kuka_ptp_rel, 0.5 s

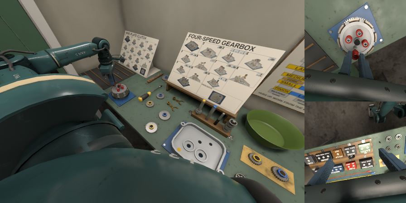R joints 119 -11 64 118 49 100 62, 191 -453 352, 0 0 -100, 0 100 0, 110. L joints 94 102 -95 95 -91 89 -52, 296 596 115, -1 0 -100, -70 -72 0, 17. Torso joints 403. Base. Head 44 46. Camera 87 56 487, 50 48 -72, 69 -72 0

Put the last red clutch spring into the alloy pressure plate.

L: PTP_REL {A1 -1.31, A2 -0.72, A3 -1.53, A4 -0.31, A5 0.10, A6 -2.83, A7 0.43}
L: GRIP(8.9)
